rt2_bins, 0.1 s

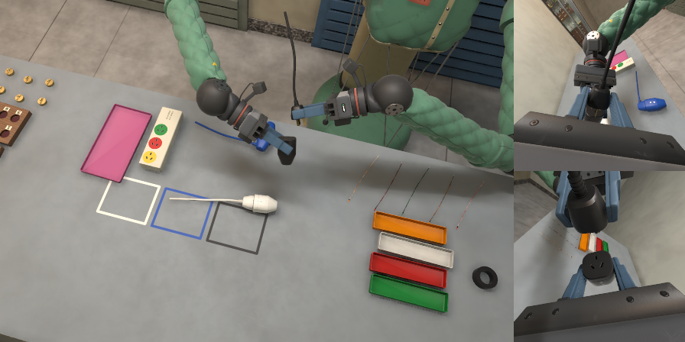R 751 -376 226, 31 91 -29, 67 2 75, 44. L 692 -361 290, 16 -92 -37, -68 16 -71, 36. Camera 1228 -395 1112, -41 -4 -91, -17 98 3

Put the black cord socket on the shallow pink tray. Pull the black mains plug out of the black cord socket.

0 128 114 124 115 127 126 175 129 124 125 131 126 128 193
